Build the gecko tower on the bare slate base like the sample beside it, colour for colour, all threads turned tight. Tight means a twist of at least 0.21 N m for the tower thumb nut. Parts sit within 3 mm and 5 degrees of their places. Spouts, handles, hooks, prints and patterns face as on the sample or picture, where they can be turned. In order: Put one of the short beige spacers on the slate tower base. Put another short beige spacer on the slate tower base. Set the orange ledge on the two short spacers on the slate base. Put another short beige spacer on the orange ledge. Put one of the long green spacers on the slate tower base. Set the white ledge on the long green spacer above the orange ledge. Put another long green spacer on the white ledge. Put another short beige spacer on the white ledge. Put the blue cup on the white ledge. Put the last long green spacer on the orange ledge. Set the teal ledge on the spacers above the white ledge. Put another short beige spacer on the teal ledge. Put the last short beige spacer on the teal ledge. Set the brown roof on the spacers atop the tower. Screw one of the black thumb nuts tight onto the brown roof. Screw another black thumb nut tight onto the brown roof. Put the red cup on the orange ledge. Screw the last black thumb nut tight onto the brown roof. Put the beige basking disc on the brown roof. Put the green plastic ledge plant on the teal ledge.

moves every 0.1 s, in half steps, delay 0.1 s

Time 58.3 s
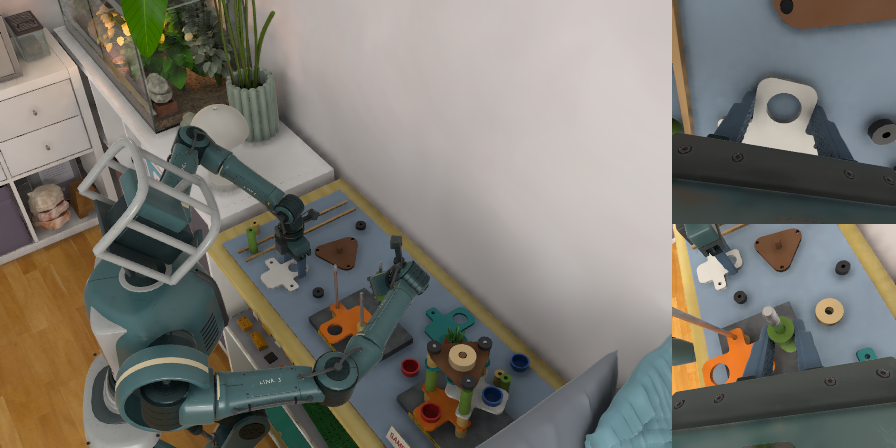C543 R514830556472571564592500540023e487792459 L458865604501600500556499417062e396779632

R500568500
R500552500500500500511
R500528500
hold
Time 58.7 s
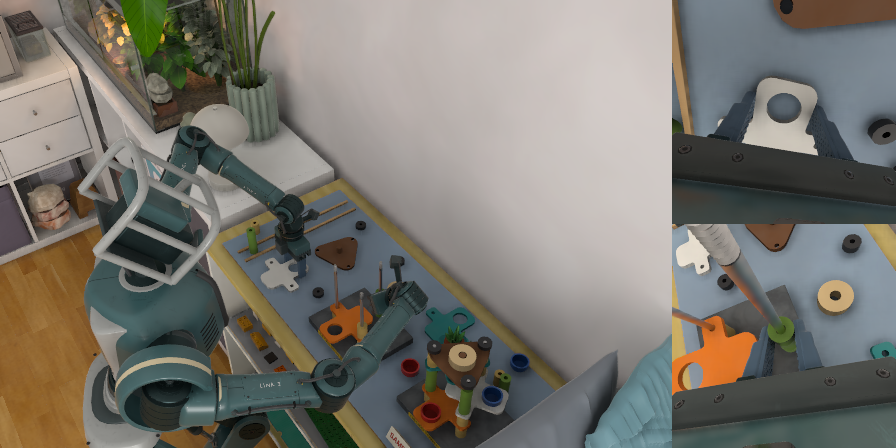C543 R514845556472571564592500540027e485799461 L458864604501600500556499417062e396779632

hold
hold
hold
R507494485 L504474494500504500504
R511488466 L512448487500510500500
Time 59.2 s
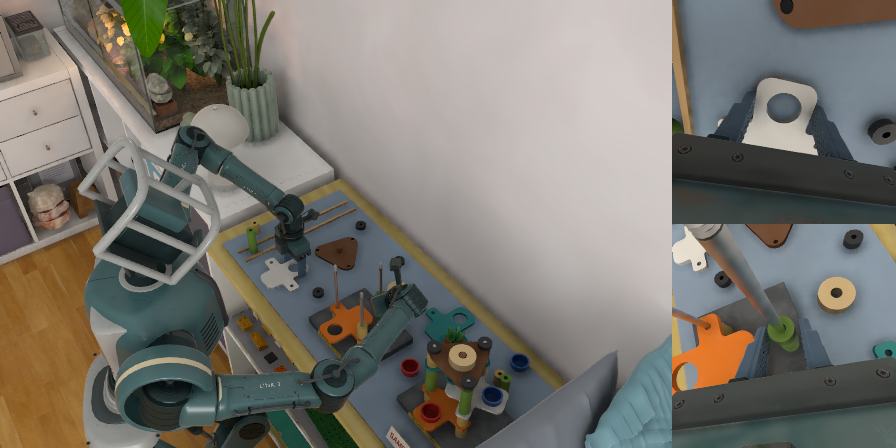C543 R514846556472571564592500540034e485800461 L458864604500600500556500417062e396779632

R512480449497500499500e514482450 L526426472500518500500
R508476438495498498500 L539416459498524501500
R503468423492498496500 L544412451498528501500
R495462408490498497500 L545412448500530500500
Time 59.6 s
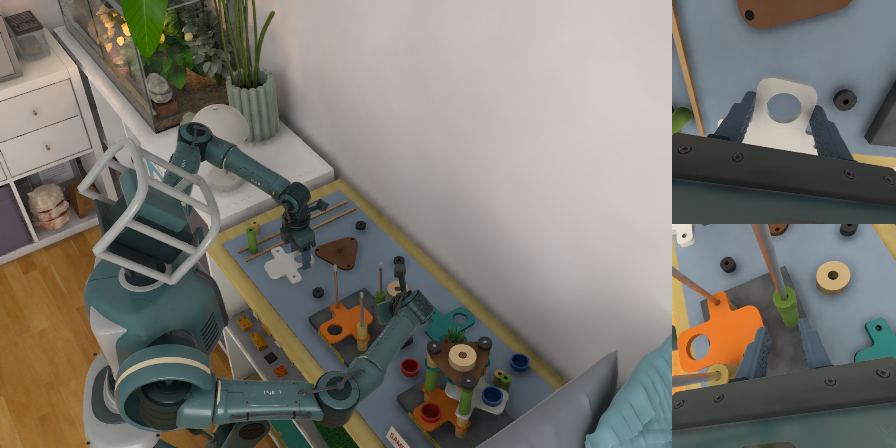C543 R516841544473573562591500541034e488797451 L465848597501600499544499410062e399776632

R488456405490498495500 L545414448500530500500
R478454408490498495500 L548414449500530500500
R462452416489496498500 L547416447500530500500
R448452423489496498500 L548418445500528500500e565458473
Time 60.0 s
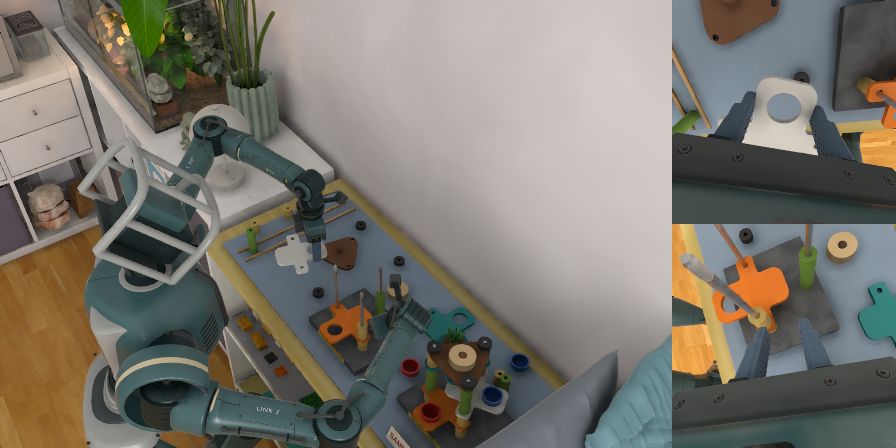C543 R513832525475579557591499541034e489790431 L474829586501600500522500402062e411770629

R433452437489498498500 L552424442500528500500e568454465
R422452447490498495500 L557428440500530500500e570454458
R415454458490496495500 L558438437500530500500
R413456465490496497500 L560448435500528500500
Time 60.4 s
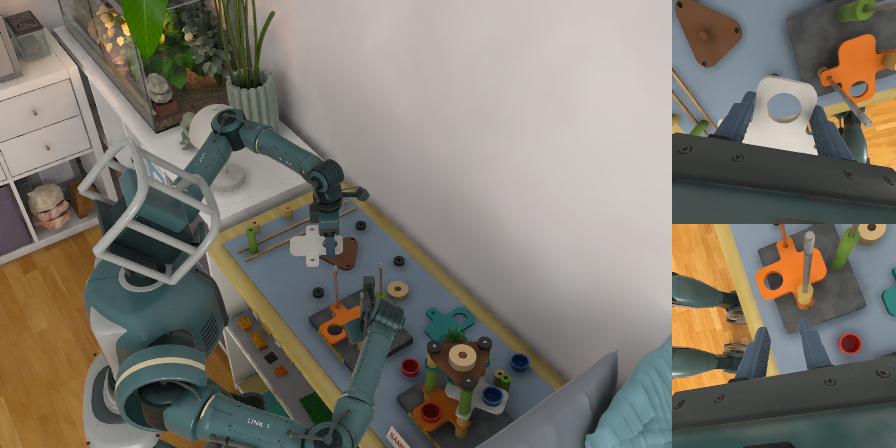C543 R498822511477584550590499543034e485783415 L486813574500600500500500400062e426761622

R426462475491498499500 L559460433500526500500
R445472481493498498500 L561470432499524498500
R470486492 L566482428499526498500
R489496498 L570492422500528500500
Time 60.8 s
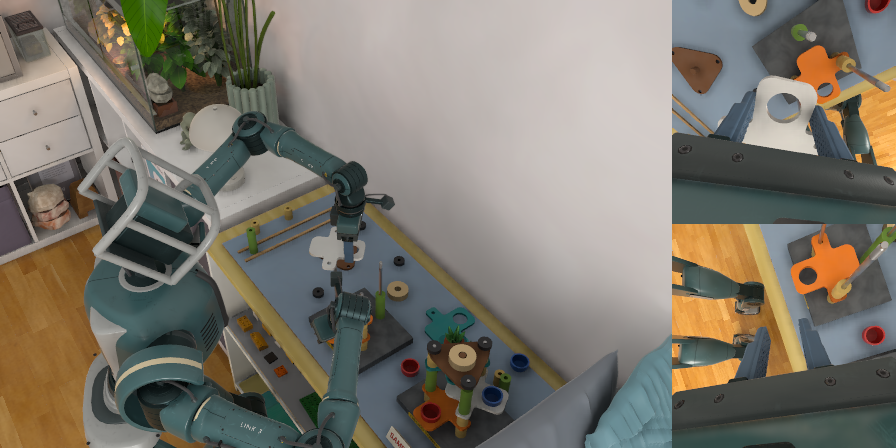C543 R484815506479587545590499544034e483777408 L499805559501600500481500402062e441755610

L573500419500530500500
L572504422499528498500
L558512437499522498500
L540518456499516498500
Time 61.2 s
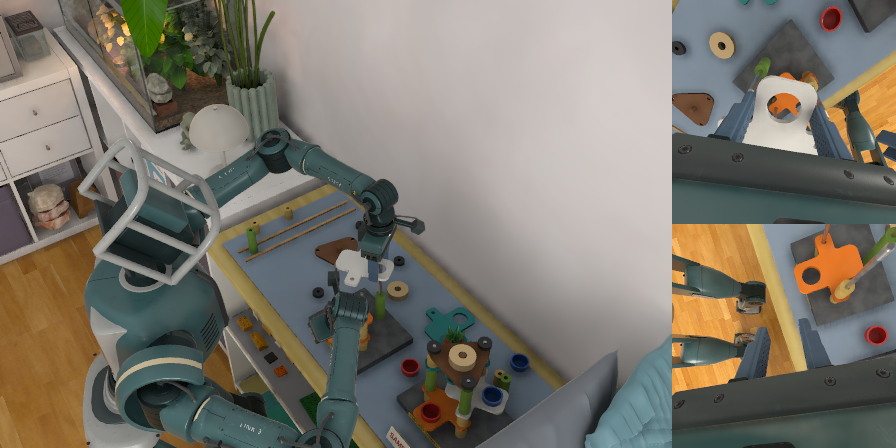C543 R484815506478587545590500544034e483777408 L514805543500600500461500408062e456755593

L521514480499510498500
hold
L500500500
hold
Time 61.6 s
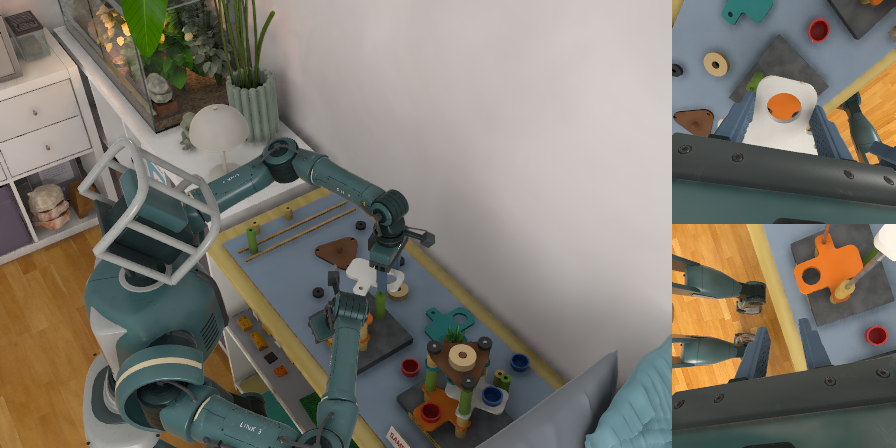C543 R484815506478587545590500544034e483777408 L518807539501600500455500411062e460757586

L500500500
L500504500
L500508500
L500512500
L500514500e500498500
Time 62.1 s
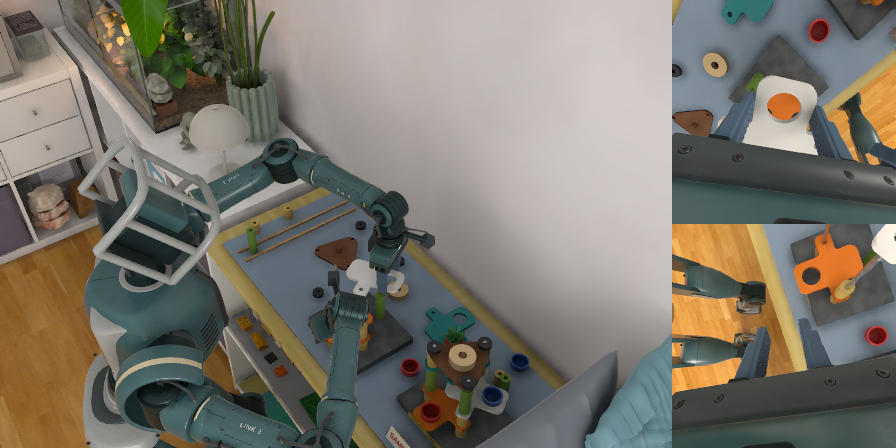C543 R484815506478587545590500544034e483777408 L518808539501600500455500411062e460758586

L500514500
L500510500
hold
hold
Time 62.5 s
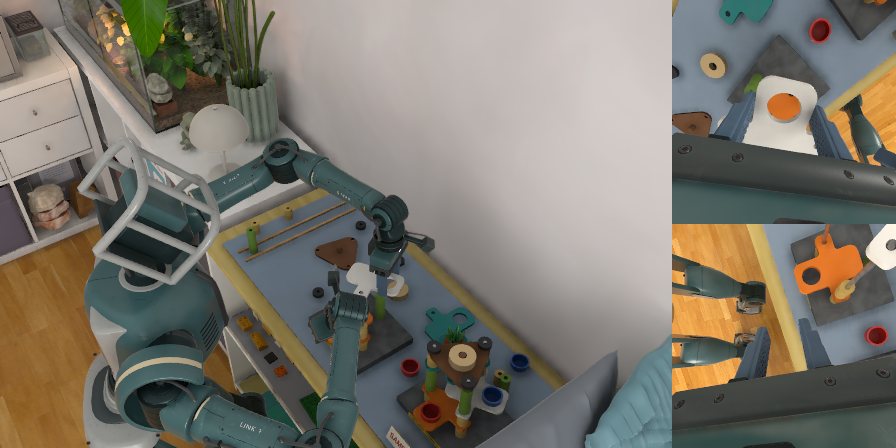C543 R484815506478587545590500544034e483777408 L518811539501600500455500411062e460758586

L500500500
hold
L500504500
L500524500
L500548500
L500564500
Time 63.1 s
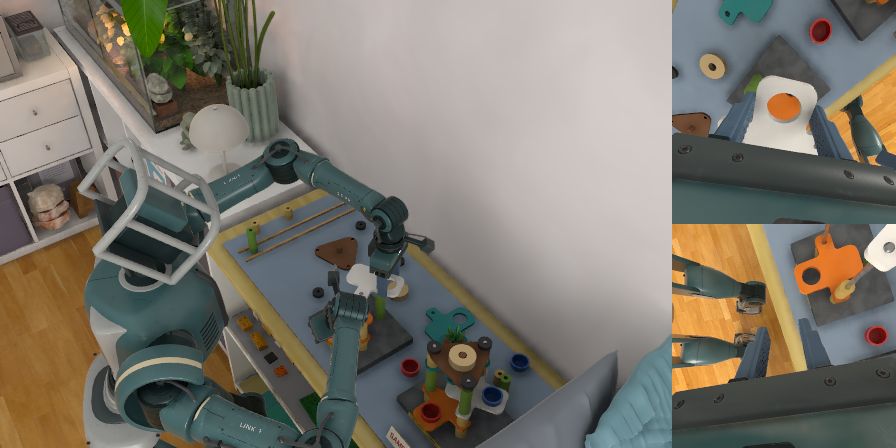C543 R484815506478587545590500544034e483777408 L518813539501600500455500411062e460759586

L500572500
L500574500
L500574500
L500562500
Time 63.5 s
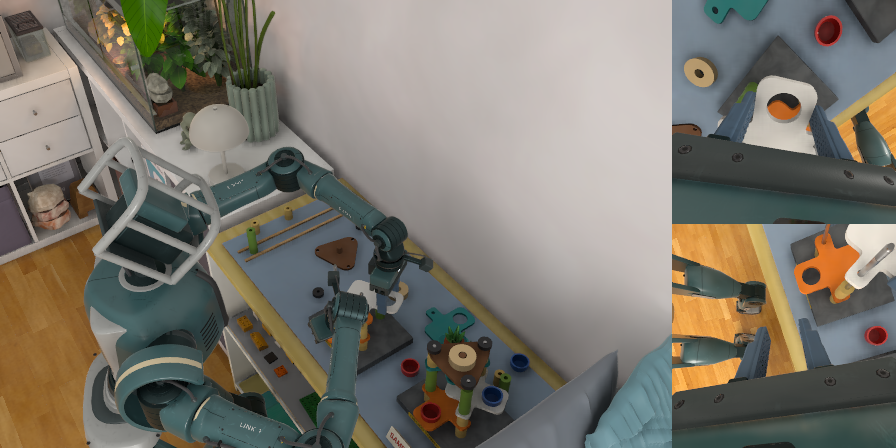C543 R484815506478587545590500544034e483777408 L518828539501600500455500410062e462766587

L500546500500500500510
L500524500
hold
hold
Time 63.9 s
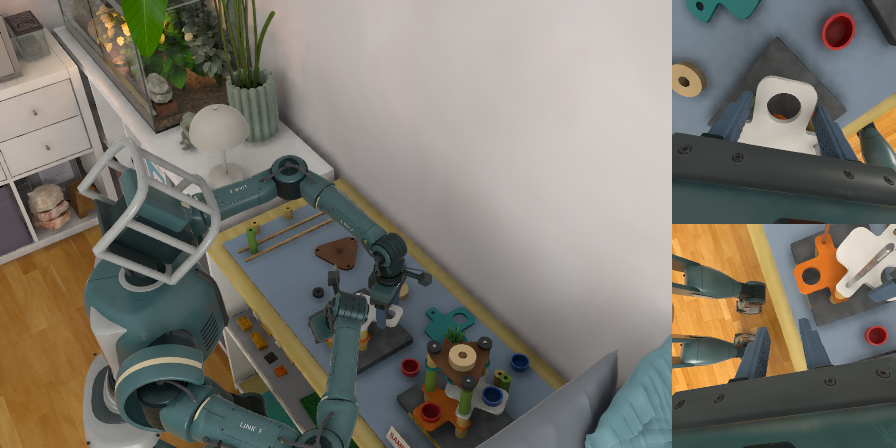C543 R484815506478587545590500544034e483776408 L518838539500600500455500410072e463771587

hold
hold
L500480500
L503458503
L521444512497504492500
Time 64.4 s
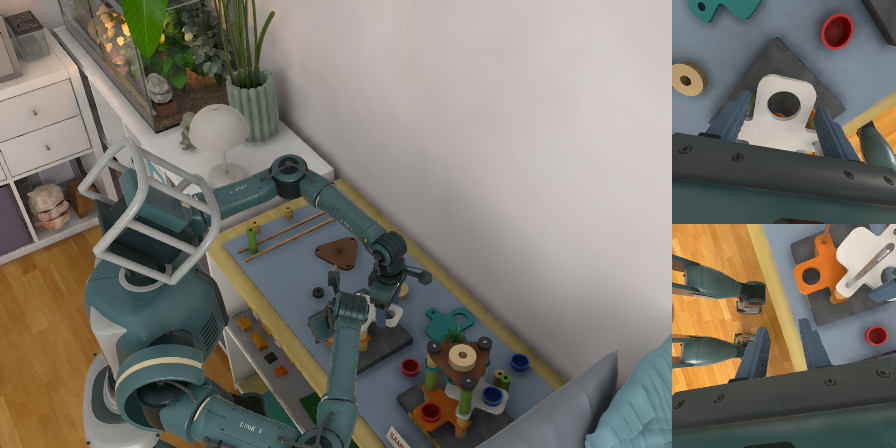C543 R484815506478587545590500544034e483777408 L518835539501600500455500410072e463770587

L543446525493508486500
L564472537489512481500
L573502546486516479500
L567524557486516477500
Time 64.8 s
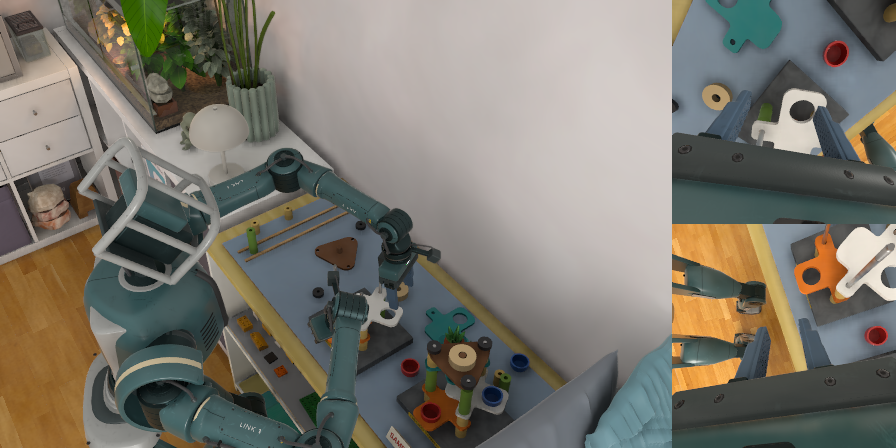C543 R484815506478587545590500544034e483777408 L528827545511599494449500414072e461767590

L552530569483516476500
L528530575484516478500
L508526578486514479500
L489526578485514480500
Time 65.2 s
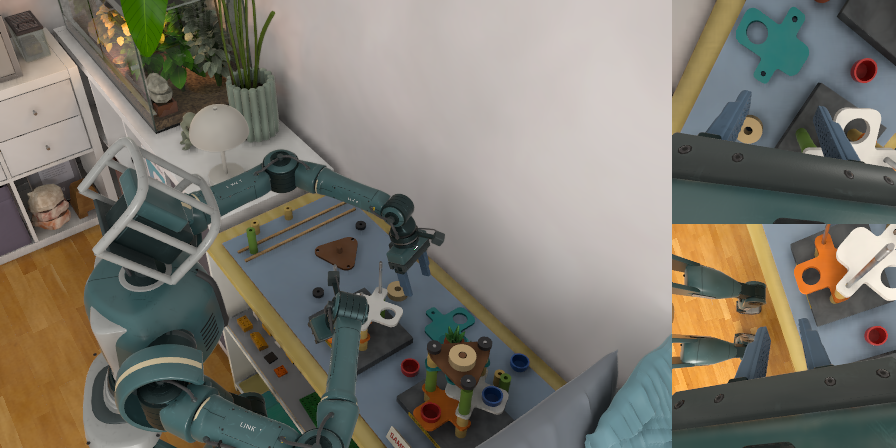C543 R484815506478587545590500544034e483777408 L538833560526595480439500421072e457775598

L481524579482514479500
L478522569485512482500
L482514551489510487500
L490506527494506494500e477506519
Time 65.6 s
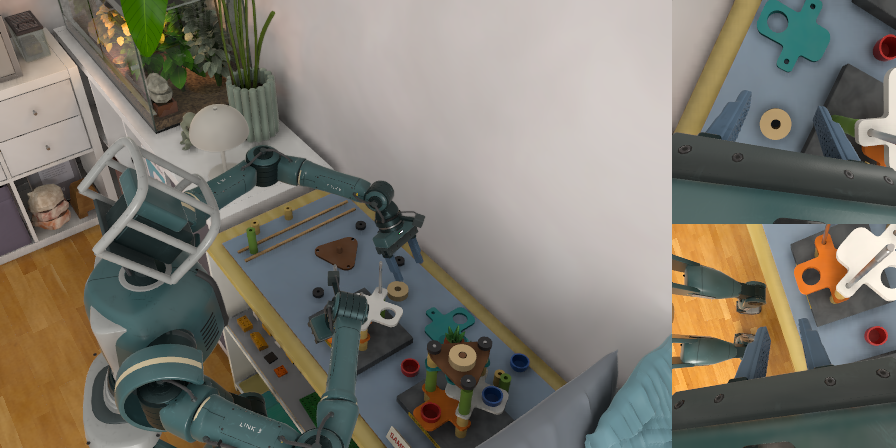C543 R484815506478587545590500544034e483777408 L534837575536587467432501427072e444782613

L497504510e493498505
Le502496499
hold
hold
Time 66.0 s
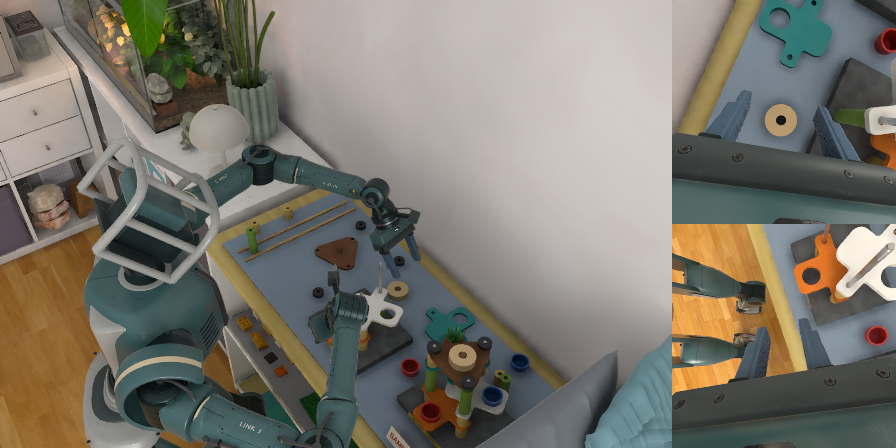C543 R484815506478587545590500544034e483776408 L533838577537586465431501428072e441783615

B500499501
B500498506
B500495515
B500491527
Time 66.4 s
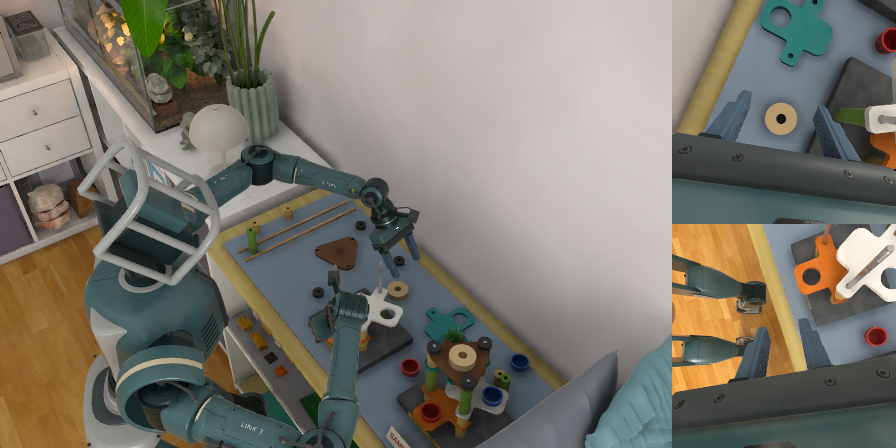C543 R484815506478587544589500545034e483777408 L532838578537586466432500427072e440782615

B500487538
B501483547
B501480556
B502478564
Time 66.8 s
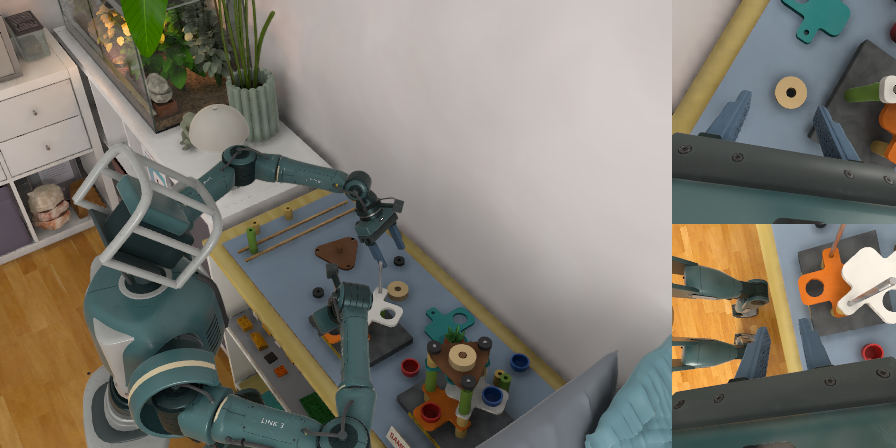C543 R483815512472587541583500556034e493777414 L523838589541586470441500419072e429782614

B502476570
B502474575
B502473579
B502473579
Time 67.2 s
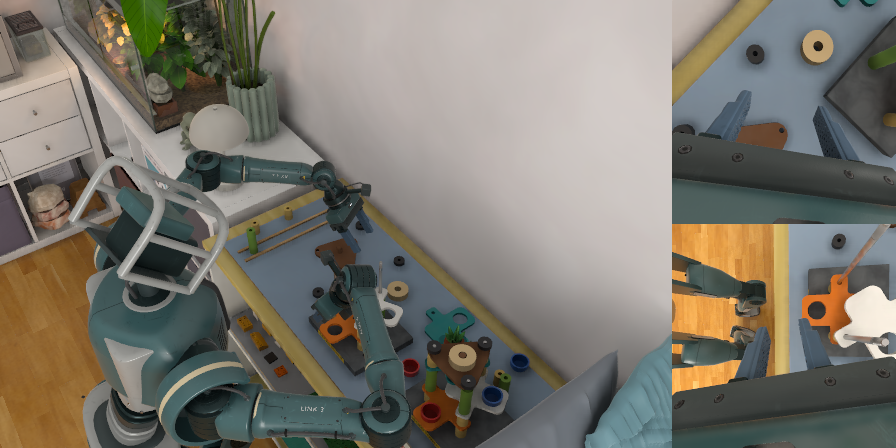C543 R481815521464587535569500572034e511777427 L503838605546586480460500409072e407782610

B502473580
B502474578
B502475574
L500500500 B501476569
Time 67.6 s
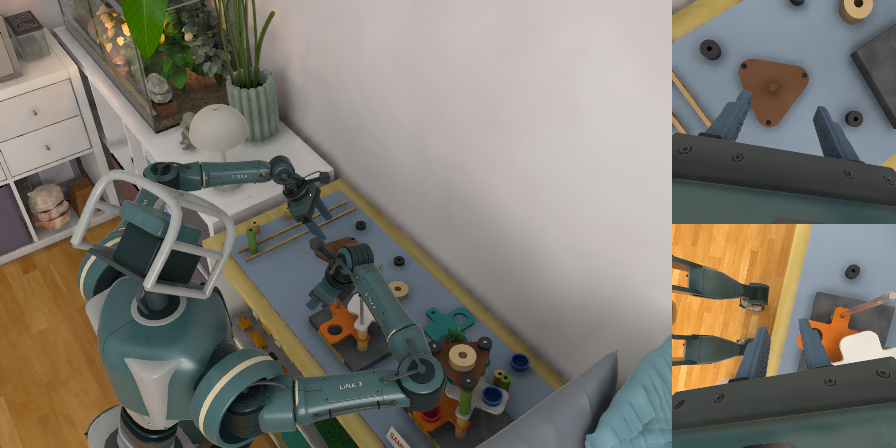C543 R476815531457587525550500586034e527777446 L478838617550586491482500402072e383782600

B501478564
B501481555
B501484546
B501488536
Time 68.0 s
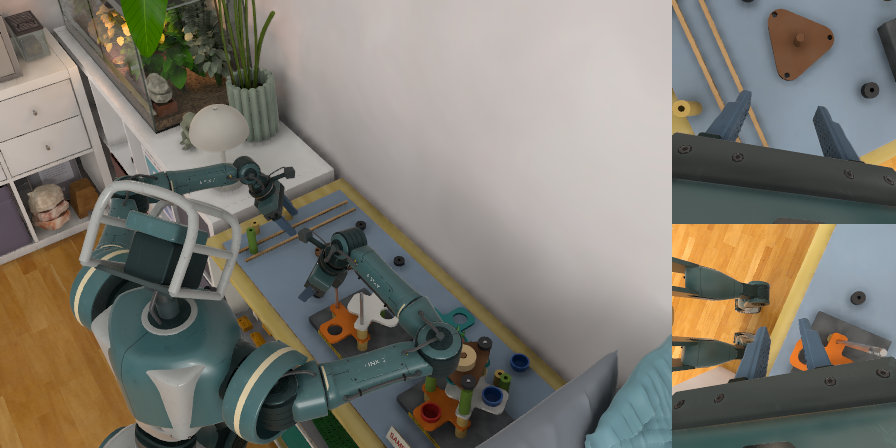C543 R470815537453587517534500594034e537777464 L457838622551586500500500400072e365782587

B500491527
B500495515
hold
hold
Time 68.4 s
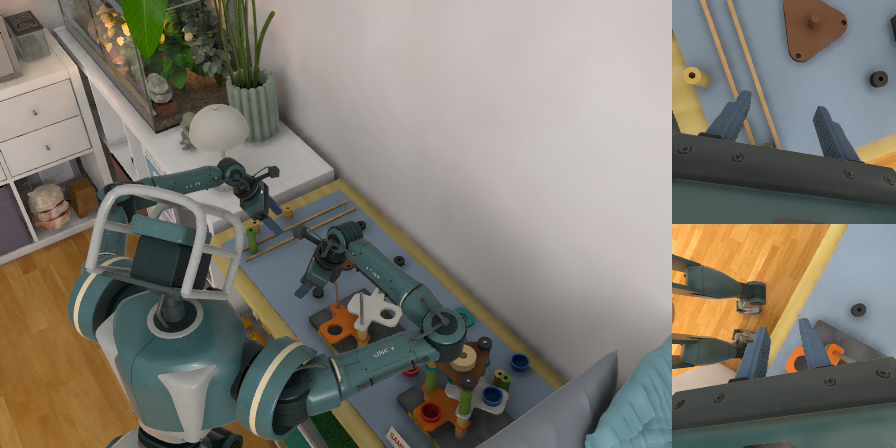C543 R468815539452587514527500596034e540777472 L449838623551586504507500400072e359782581

R509480501 L483500519 B500500500
R523460500 L463500539500500500493
R553460500 L441504557
R582470499500500500505 L432510566500500500493
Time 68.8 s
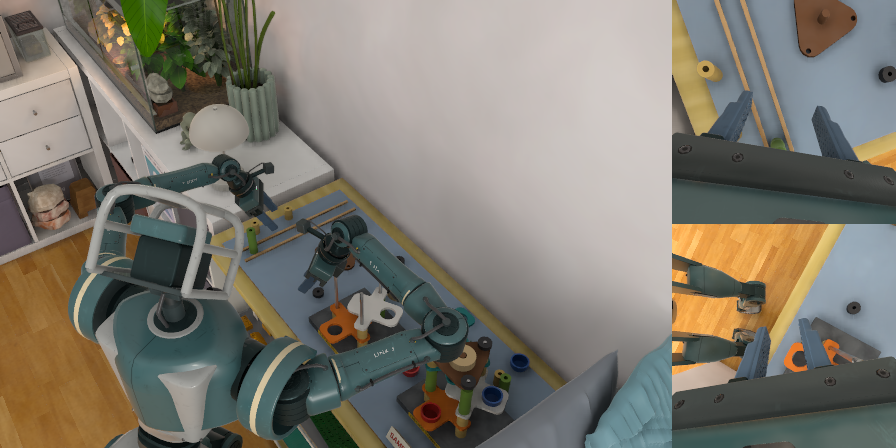C543 R472809539452587514527500596034e540775471 L443838628551586504507500400065e358783580

R599478499 L438524564500500500493
R604484500 L448542552500500500493
R602490500 L466550535500500500493
R602490500 L478550522500500500493
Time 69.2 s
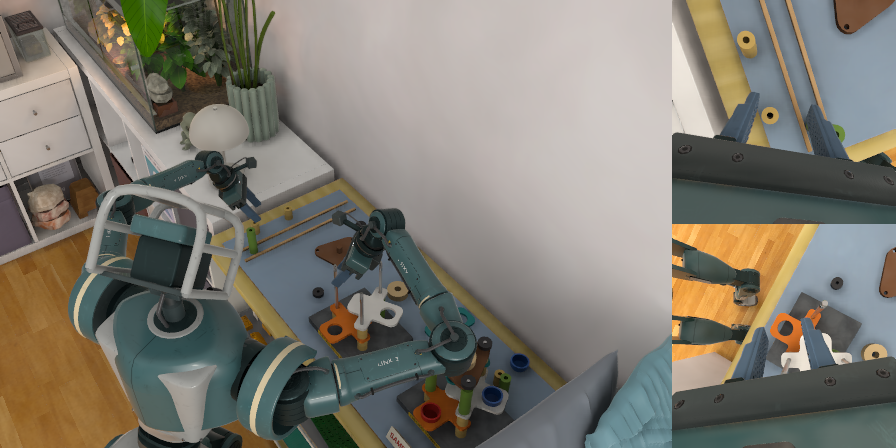C543 R493805539452587514528500596039e543775463 L431844641551586504507500400051e358787580

R602490500 L493530509500500500493
R604492500e502494489 L497512503501500502493
R604492500e501490496 L500500500501500502495
R602492500e499492503
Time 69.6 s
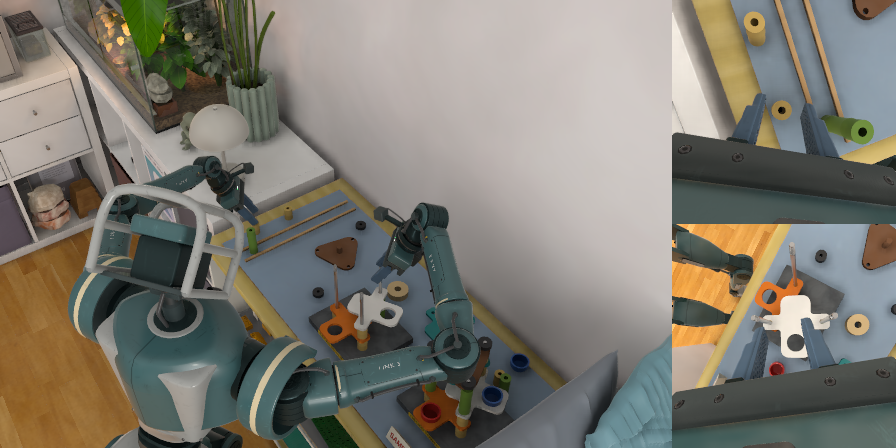C543 R515803539452586514527500596039e544775459 L429850643550586503506500400039e360790580

R602492500e497490510
R602492500e495488517
R602496496e494494525
R602500490e493494528
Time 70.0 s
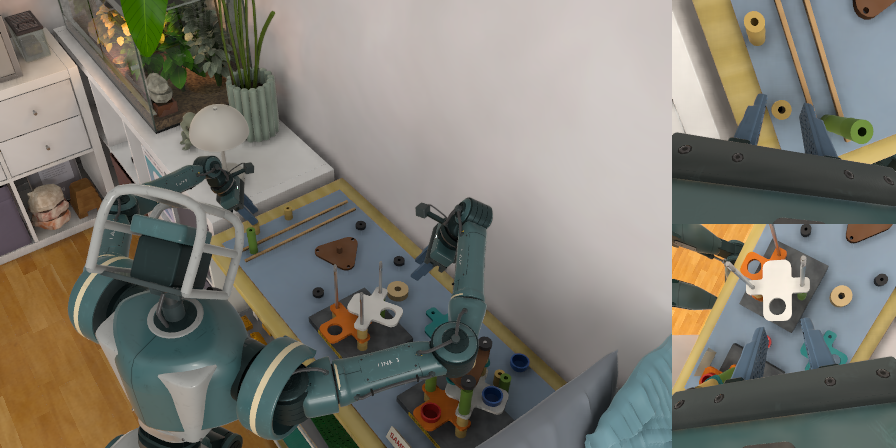C543 R537801539451586514527500596039e543773461 L429850643550586503507500400039e360790580

R600510482
R594518473
R588532461
R580540451
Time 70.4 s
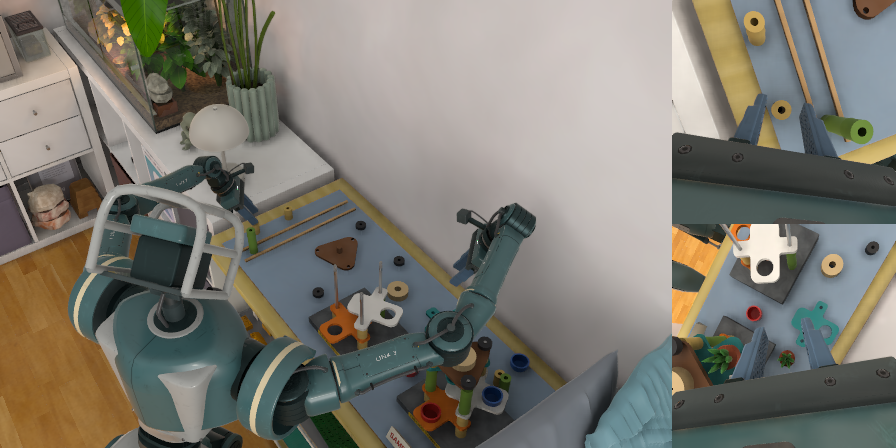C543 R558803534451586514527500596039e542772466 L429850643550586503507500400039e360790580

R566550441
R553556435
R543562430
R536564428
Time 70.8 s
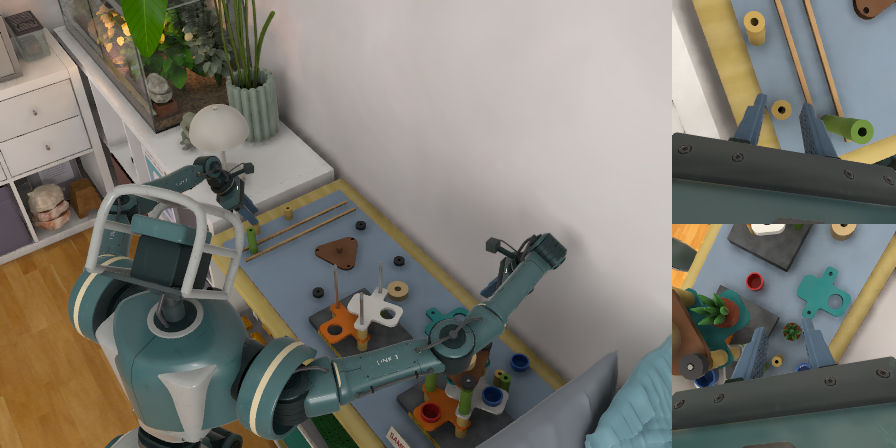C543 R571814521451586514527500596039e542775464 L429850643550586503507500400039e360790580

R529566426
R525566427
R524564430
R522562437
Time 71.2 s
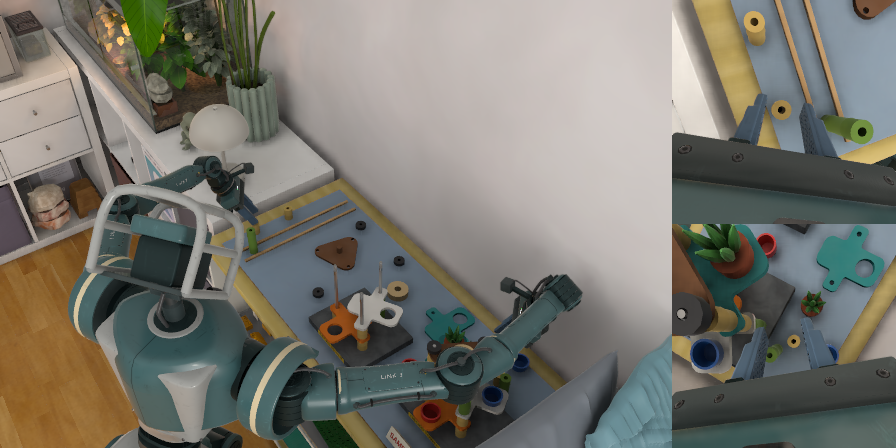C543 R577828505451586514527500596039e545781452 L429850643550586503507500400039e360790580

R519556451
R513546466
R507526483
R501508496
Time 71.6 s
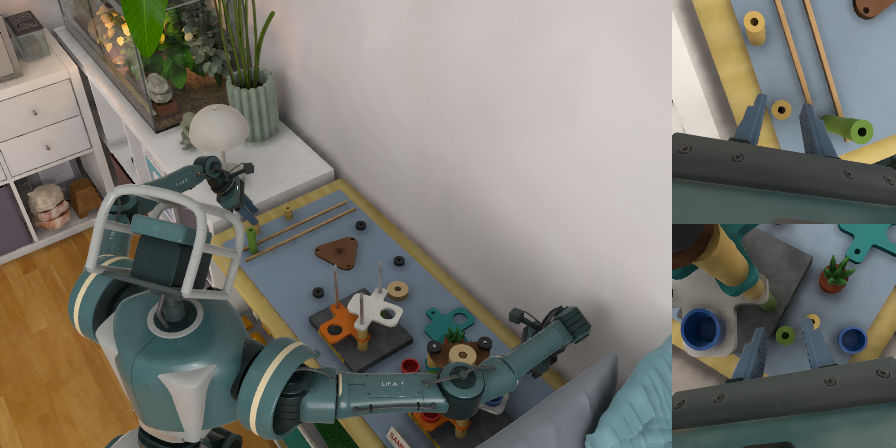C543 R581839496451586514527500596039e545786447 L429850643550586503507500400039e360790580

hold
R500500500
R500502500
R500514500
R500528500
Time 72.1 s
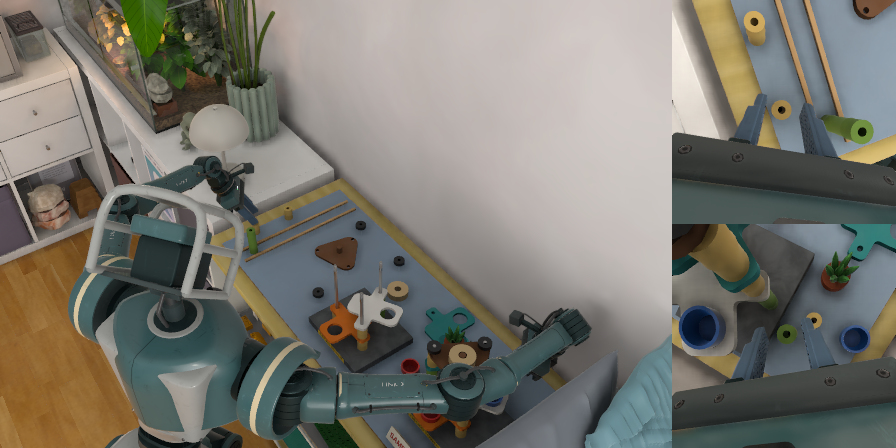C543 R581840496452586514527500596039e545786447 L429850643550586503507500400039e360790580

R500536500
R500538500
R501536502
R500532500500502500495
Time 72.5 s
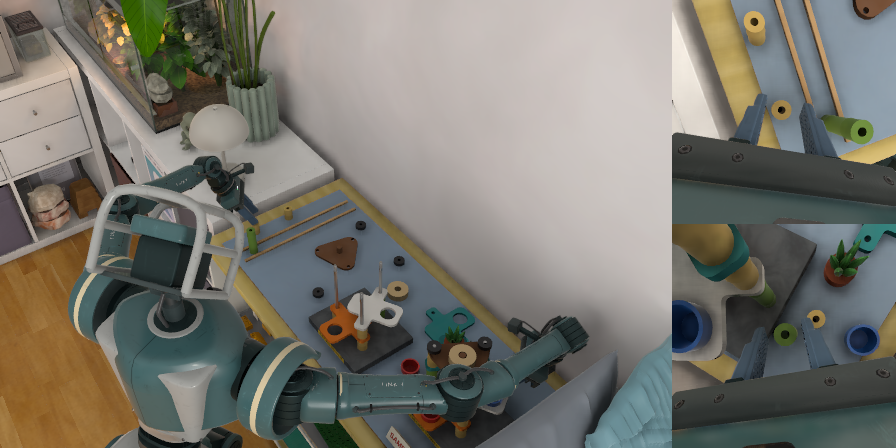C543 R581847496451586514527500596039e545789448 L429850643550586503507500400039e360790580

R500520500
R500508500499500498495
hold
R500500500500500500495
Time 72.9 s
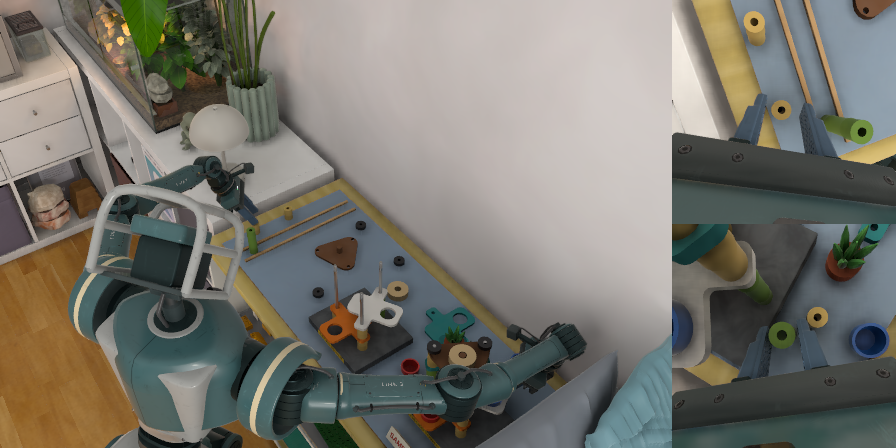C543 R581851496452586514528500596029e544791449 L429850643550586503507500400039e360790580

hold
R500500500500500500495
hold
R500500500500500500495
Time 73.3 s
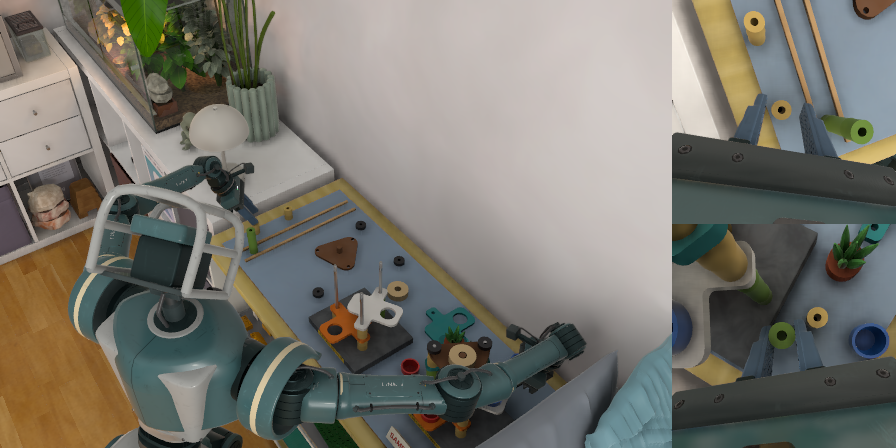C543 R581851496452587514528500596023e544791449 L429850643550586503507500400039e360790580

R500496500
R500474500
R499448503
R492424513
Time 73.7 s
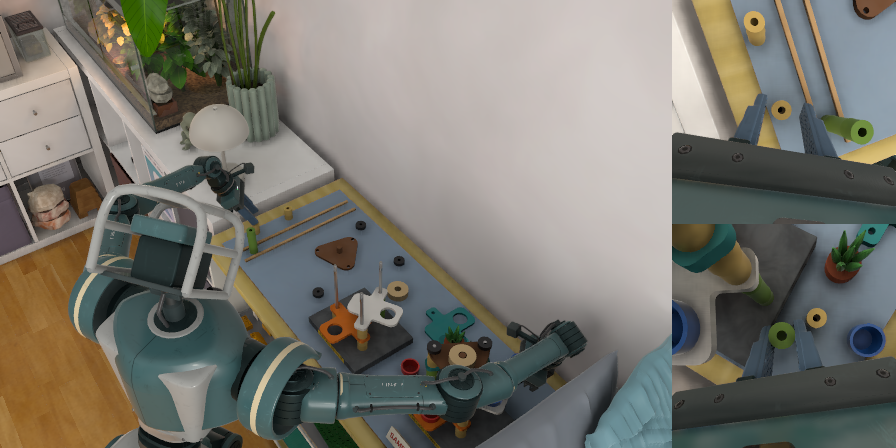C543 R581848496452587514528500596023e544790449 L429850643550586503507500400039e360790580

R486412526
R479414541
R474422552
R467426558e502468523
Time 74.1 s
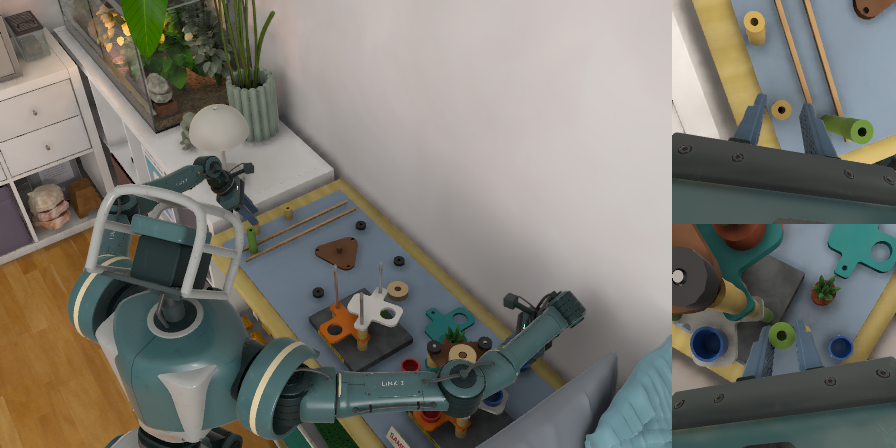C543 R577830502452587514528500596023e545784447 L429850643550586503507500400039e360790580

R460428563
R449430560
R436434554
R427440545
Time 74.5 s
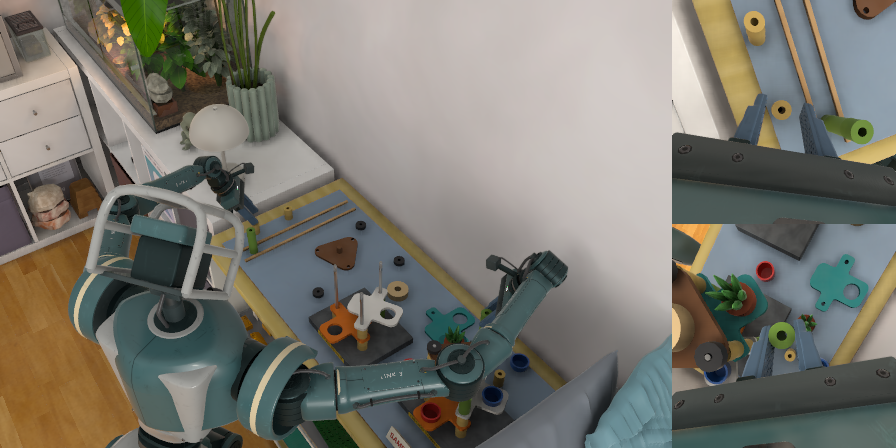C543 R568815515452587514528500596023e545778451 L429850643550586503507500400039e360790580

R420442539
R413448530
R409452525
R406456522
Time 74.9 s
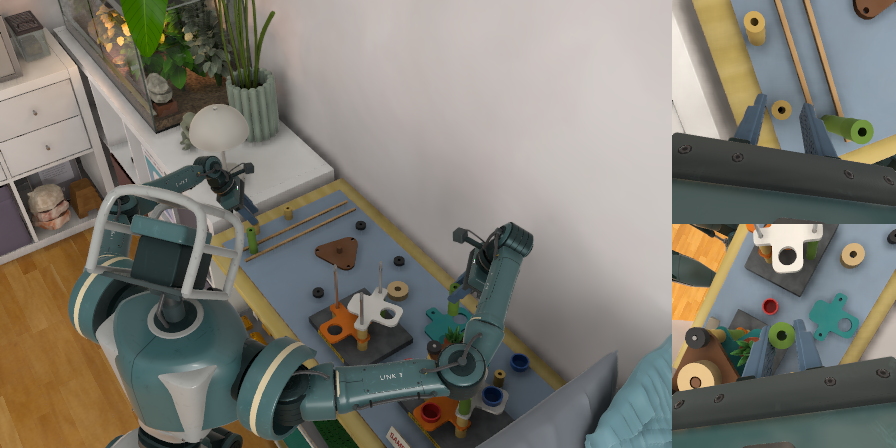C543 R550803523453587514528500596023e545775450 L429850643550586503507500400039e360790580

R405460519e500484494
R402460517
R402462517
R402466517
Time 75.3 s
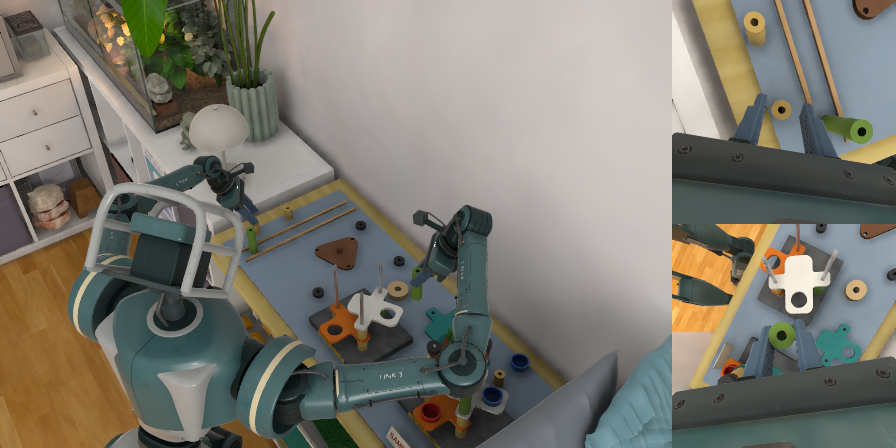C543 R529794527453587514528500596023e545772449 L429850643550586503507500400039e360790580

R400468516
R400478516
R406494516e495490523
R434520511e498498511
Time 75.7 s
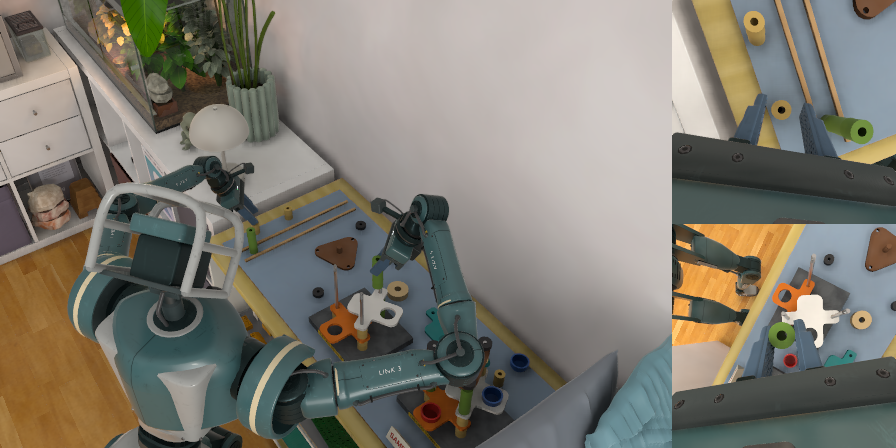C543 R508789530453587514528500596023e544770453 L429850643550586503507500400039e360790580

R468538505
R492530501
hold
hold
